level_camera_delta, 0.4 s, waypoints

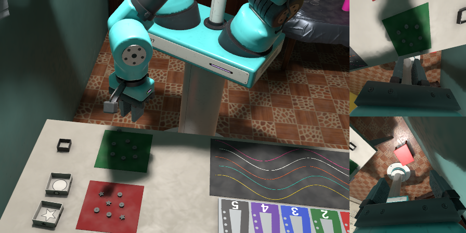R -438 496 891, 0 100 0, -85 0 53, 94. L -63 646 697, 0 100 0, -85 0 53, 21. Camera 758, 4 69 73, 100 -6 0

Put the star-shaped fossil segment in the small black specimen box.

L459574534500500501500
